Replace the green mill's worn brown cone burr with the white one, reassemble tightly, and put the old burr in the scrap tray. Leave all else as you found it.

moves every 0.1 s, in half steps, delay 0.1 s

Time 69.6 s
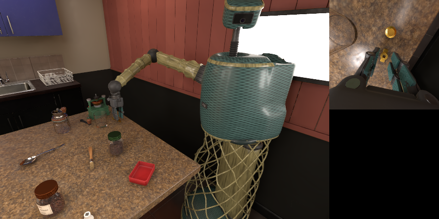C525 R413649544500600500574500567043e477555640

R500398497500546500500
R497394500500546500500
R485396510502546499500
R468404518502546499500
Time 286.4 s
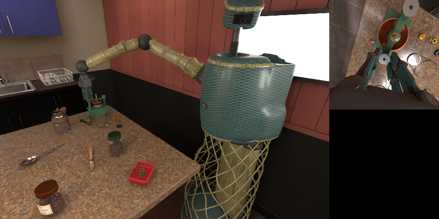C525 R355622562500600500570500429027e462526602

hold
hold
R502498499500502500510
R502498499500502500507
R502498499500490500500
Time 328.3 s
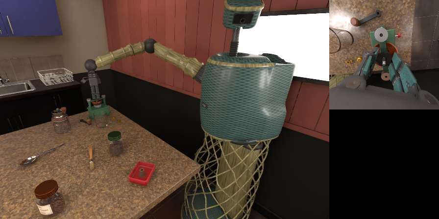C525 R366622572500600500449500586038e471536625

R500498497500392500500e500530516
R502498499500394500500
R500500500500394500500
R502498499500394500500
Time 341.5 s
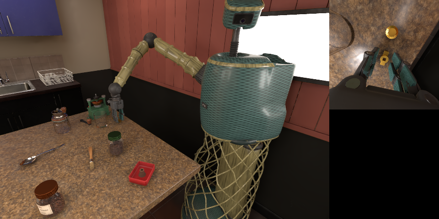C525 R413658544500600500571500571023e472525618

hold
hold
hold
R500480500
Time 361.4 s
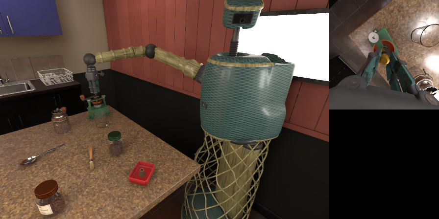C525 R366611572499600500505500400024e471546631

R502498499500460500500
R500500500500488500500
hold
hold
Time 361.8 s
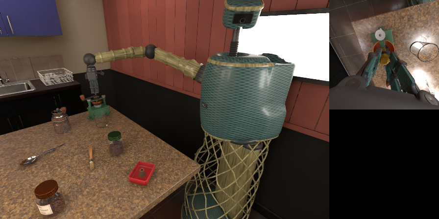C525 R366612572500600500523500403024e471547631

R502498496500490500500
R502500496500480500500
R502506499500484500500
R502510499
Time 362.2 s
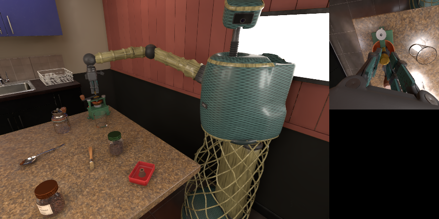C525 R366612572500600500532500405024e471547631

R502512499
R502510499500506500500
R502506499500542500500e500494497
R502504499498580501500
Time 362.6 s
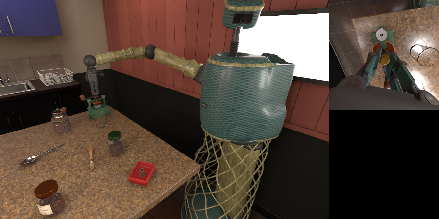C525 R366614572500600500521500402024e471547630

R502504499500598500500
R502504499500602500500
R502504499500604500500
R502504499499604498500
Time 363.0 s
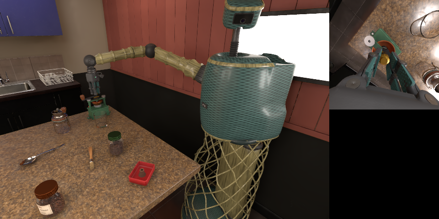C525 R366614572500600500449500414024e471544630

R502504499500604500500
R502504499500604500500
R502504499497604500500
R502504499500606500500
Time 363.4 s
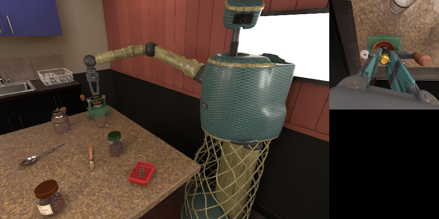C525 R366614572500600500404500473024e471542629

R502504499500608500500
R502504499498608501500e502480493
R502504499500608500500
R502504499500608500500
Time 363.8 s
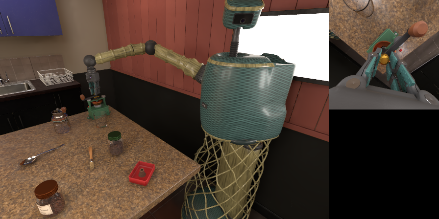C525 R366614572500600500413500550024e472538627

R502502499500608500500
R502502499500608500500
R502502499500608500500
R502502499500608500500
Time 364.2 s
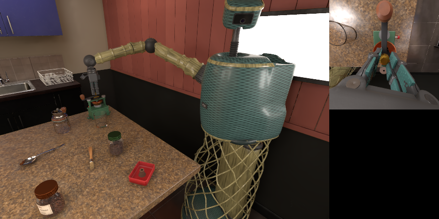C525 R366614572500600500475500597024e472534625

R502502499500608500500
R502502499500608500500
R502502499500608500500
R502502499500606500500
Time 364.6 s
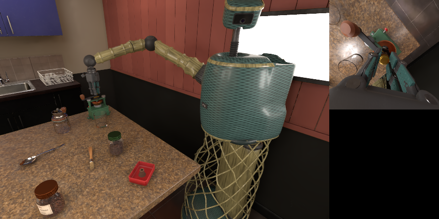C525 R366614572500600500552500585024e472529622

R502502499500606500500
R502502499500608500500
R502502499500608500500
R502502499500606500500
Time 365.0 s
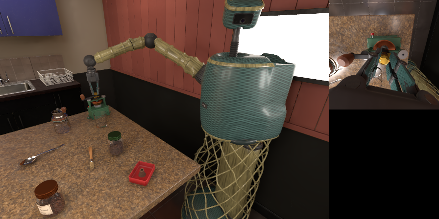C525 R366614572500600500598500522024e472524618

R502500499500606500500
R502500499498608501500
R500500497498610501500e502456458
R502498499500594500500
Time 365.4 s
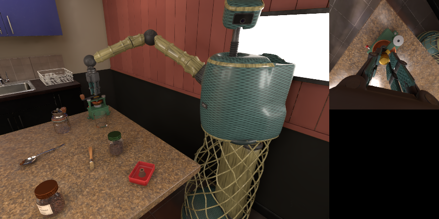C525 R366614572500600500584500445024e473517611

R500498497500552500500
R500498497500516500500
R502498499
hold
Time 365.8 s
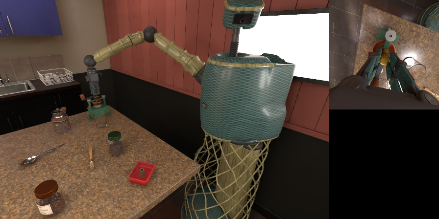C525 R366614572500600500568500427024e473514609

R502498499500500500510
R502498499500502500508
R502498499500498500500
R502498499500486500500
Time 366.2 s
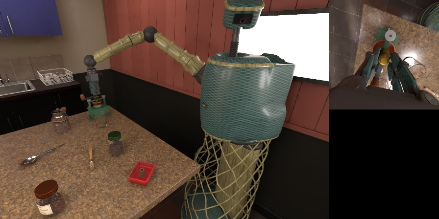C525 R366614572500600500569500427032e473514609

R502500499500464500500
R502500499500430500500
R502498499500402500500
R500500500500392500500
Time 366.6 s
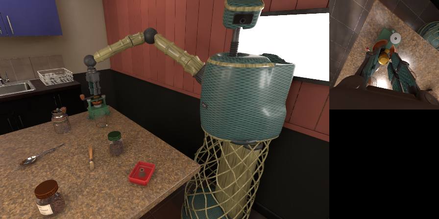C525 R366614572500600500594500467032e473518613

R502500499501392502500
R500500497501392502500
R502498496500390500500
R502498499500390500500
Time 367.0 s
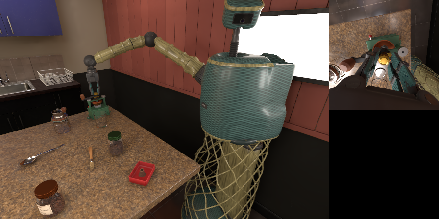C525 R366614572500600500589500546032e472525619

R502498499500392500500
R502500499500392500500
R502498499500392500500
R502500499500392500500
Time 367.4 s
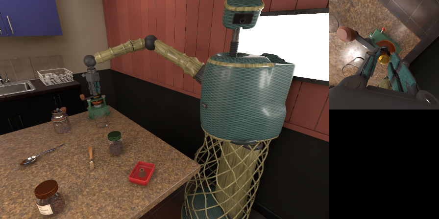C525 R366614572500600500528500596032e472530623

R500498497500394500500
R500498497498396501500
R502500499500398500500
R502500499500396500500
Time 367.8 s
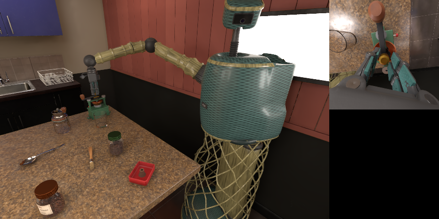C525 R366614572500600500453500588032e472535626

R500498497500396500500
R502500499500396500500
R502498499500400500468
R502498499500434500500
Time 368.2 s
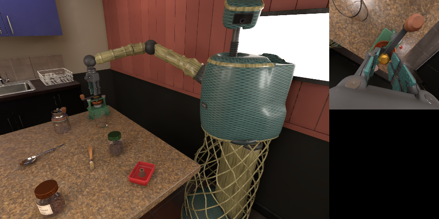C525 R366614572500600500405500531026e472539627

R502500499500474500500
R502500499500504500500
R502500499500524500500
R502500499500554500500
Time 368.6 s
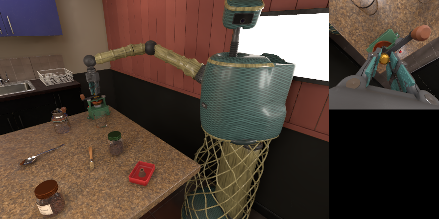C525 R366614572500600500404500527024e472539627

R502500499500586500500
R502500499500602500500
R502500499500604500500e501476489
R502500499500604500500
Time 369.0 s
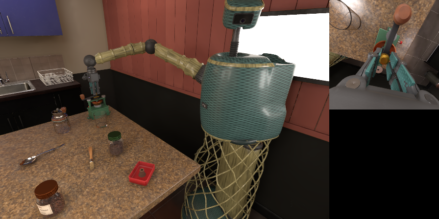C525 R366614572500600500443500582024e472535626

R502500499500604500500
R502500499500604500500
R502500499500604500500
R502500499500604500500
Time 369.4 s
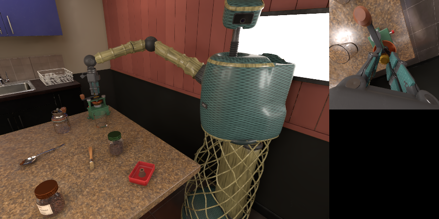C525 R366614572500600500517500598024e472531623

R502500499499606498500
R502500499499610498500
R502500499500610500500
R502500499500610500500
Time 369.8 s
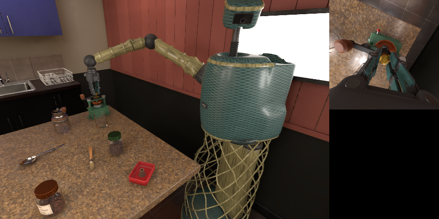C525 R366614572500600500583500556024e472525620

R502500499500608500500
R502500499500608500500
R502500499499610498500e500466469
R502500499499610498500
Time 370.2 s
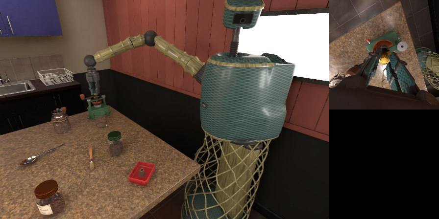C525 R366614572500600500598500478024e473519614

R502500499500610500500
R502500499502584499500
R503498500502540499500
R502498499500510500500
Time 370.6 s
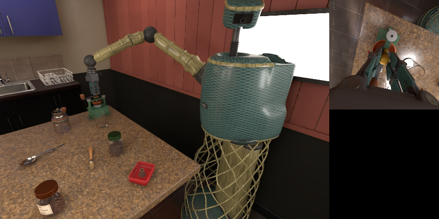C525 R366615572500600500569500428024e473514609

hold
hold
R502498499500502500510
R502498499500502500508
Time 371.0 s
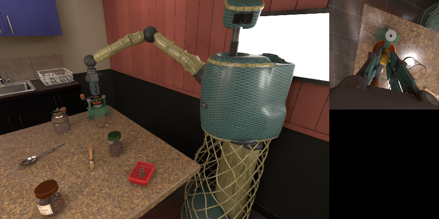C525 R366615572500600500568500427024e473514609

R502498499500490500500
R502500499500472500500
R502500499500440500500
R502500499500408500500
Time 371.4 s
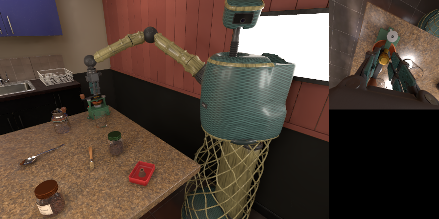C525 R366614572500600500583500444032e473516611

R502500499500394500500
R502498499500392500500
R502498499500392500500
R502500499500390500500
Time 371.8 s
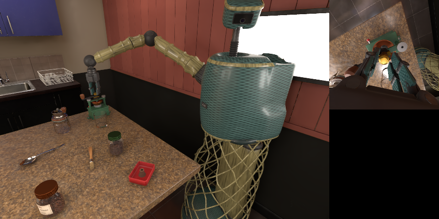C525 R366615572500600500598500521032e472523617

R502500499501390502500
R502498499501392502500
R500498497500392500500
R500498497500392500500
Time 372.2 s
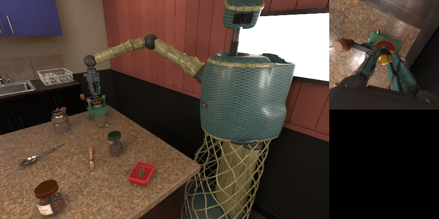C525 R366614572500600500552500585032e472529622

R502500499500394500500
R502500499500394500500
R502498499500396500500
R502500499500396500500
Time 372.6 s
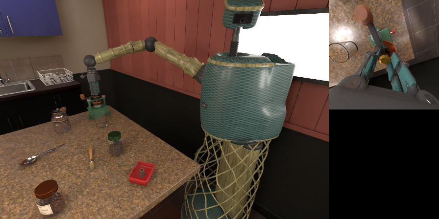C525 R366615572500600500476500597032e472534625

R500498497500396500500
R500498497500396500500
R502500499500396500500
R502500499500398500468
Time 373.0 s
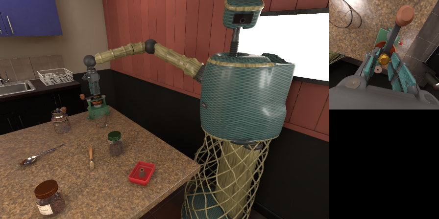C525 R366615572500600500415500552032e472538627

R502498499500424500500
R502498499500462500500
R502498499500496500500
R502498499500516500500
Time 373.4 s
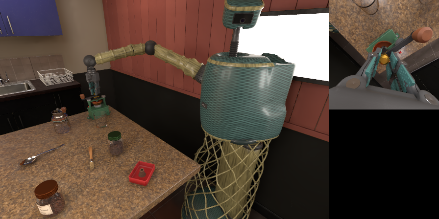C525 R366615572500600500402500521024e471539628

R502498499500546500500
R502498499500578500500
R502498499500598500500
R502498499500604500500
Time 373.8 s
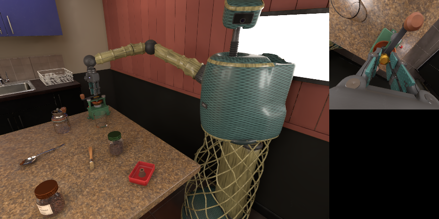C525 R366615572500600500425500566024e472537627

R502498499500604500500
R502498499500604500500
R502498499500604500500
R502498499500602500500
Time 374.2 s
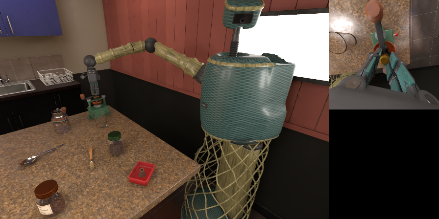C525 R366615572500600500492500600024e472533625

R502498499500604500500e503474485
R502498499500606500500
R502498499500608500500
R502498499500610500500
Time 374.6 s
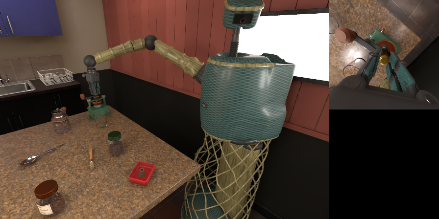C525 R366615572500600500565500576024e472528621

R502498499500610500500
R502498499500608500500
R502498499500608500500
R502498499500608500500
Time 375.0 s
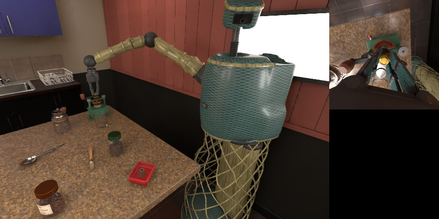C525 R366615572500600501600500505024e472522616

R502498499498610501500
R502498499498610501500e502466467
R502498499500596500500
R502498499500556500500
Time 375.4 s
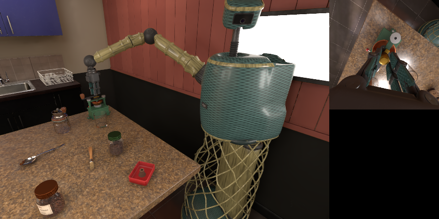C525 R366615572500600500574500433024e473515610

hold
hold
R502498499500500500510
R502498499500500500508
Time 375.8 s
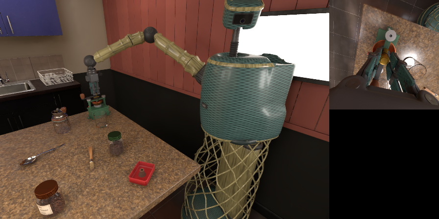C525 R366615572500600500568500427026e473515609

R502498499500492500500
R502498499500474500500
R502500499500438500500
R502500499500408500500
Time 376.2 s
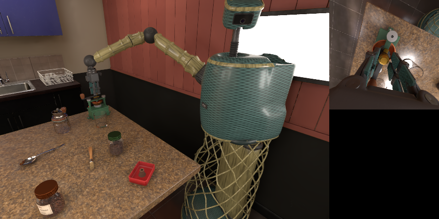C525 R366615572500600500583500444032e473517611

R502500499500394500500
R502498499500392500500
R502498499500392500500
R502498499500390500500
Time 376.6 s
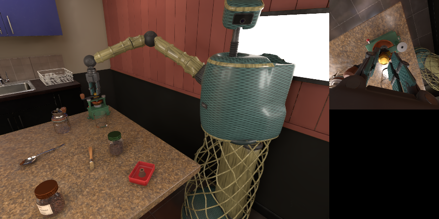C525 R366615572500600500598499520032e472523618

R500498497498390501500
R502500499498390501500
R502500499501392502500
R502498499501392502500
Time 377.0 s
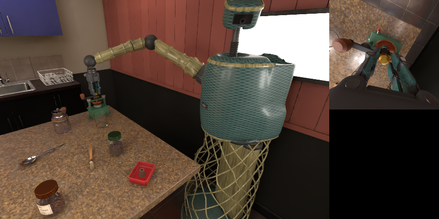C525 R366615572500600500552500585032e472529622

R500500497500394500500
R500500497500396500500
R502498499500396500500
R503500500500396500500
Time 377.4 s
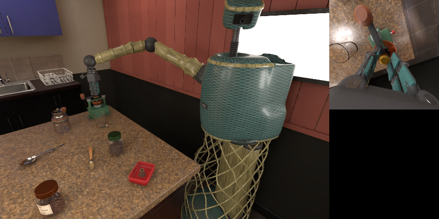C525 R366615572500600500476500597032e472534625

R502498499500396500500
R500498497500396500500
R500500497500396500500
R502500499500396500468
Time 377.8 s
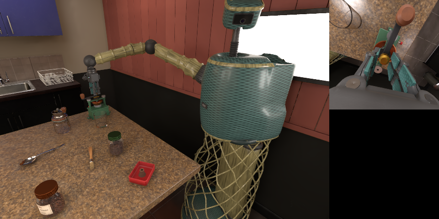C525 R366615572500600500415500552032e472538627

R502498499500422500500
R502498499500462500500
R502498499500496500500
R502498499500518500500
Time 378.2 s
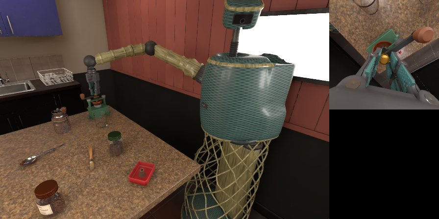C525 R366615572500600500402500520024e472540628

R502498499500546500500
R502498499500578500500
R502498499500598500500
R500498497500602500500
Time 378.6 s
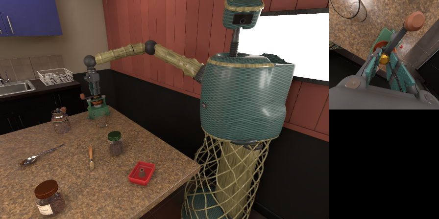C525 R366615572500600500425500566024e472538627

R502498499500604500500
R502498499500604500500
R502498499500604500500
R502498499500604500500e501474486
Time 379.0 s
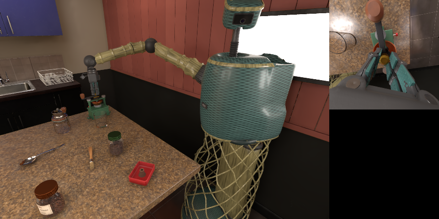C525 R366615572500600500492500600024e472534625

R502498499500604500500
R502498499500606500500
R502498499500608500500
R502498499500610500500
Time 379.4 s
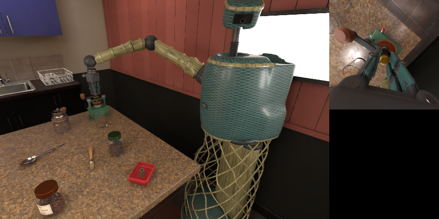C525 R366615572500600500565500576024e472528621

R502498499500610500500
R502498499500608500500
R502498499500610500500
R502498499500610500500
